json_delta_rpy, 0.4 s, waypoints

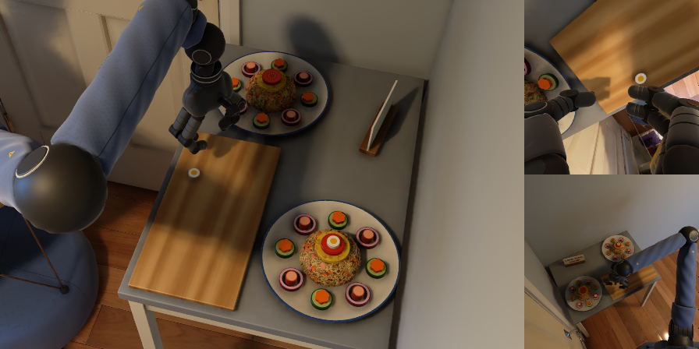R 516 -469 84, 1 1 -100, -100 -8 -1, 47, tips 0 -36 159, 15 34 160, -15 34 160. Base. Camera 54 -1270 1181, 36 48 -80, 81 -58 2

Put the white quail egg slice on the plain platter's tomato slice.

{"arm": {"position": {"x": -56.3, "y": -20.8, "z": -24.6}, "rotation": {"roll": -0.4, "pitch": 0.0, "yaw": -0.2}, "thumb": {"thumb_x": 0.0, "thumb_y": 0.1, "thumb_z": 0.1}, "index": {"index_x": 0.0, "index_y": -0.4, "index_z": -0.1}, "middle": {"middle_x": 0.0, "middle_y": -0.5, "middle_z": -0.1}}, "base": {"forward": -0.1, "left": -0.1, "turn_left": 0.0}}
